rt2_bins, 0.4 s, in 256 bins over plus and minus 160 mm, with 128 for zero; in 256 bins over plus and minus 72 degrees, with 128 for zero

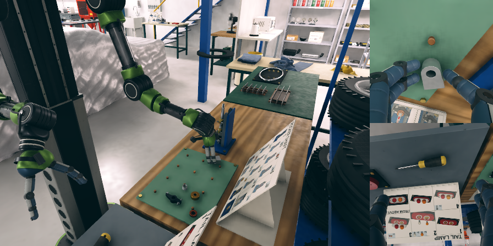R 335 -290 1079, 57 0 -82, 0 100 0, 126, tips 0 -75 146, 12 74 147, -12 74 147. L 562 292 914, 19 8 -98, -37 93 0, 34, tips 0 26 146, 12 -25 147, -12 -25 147. Base. Camera 875 -511 1581, -44 75 -49, 86 51 1

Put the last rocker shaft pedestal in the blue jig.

0 128 128 128 128 128 128 0 128 128 128 128 128 128 128 128 128 128 128 128 128 128 128 233 128 126 128 128 133 128 128 130 128 128 128 128
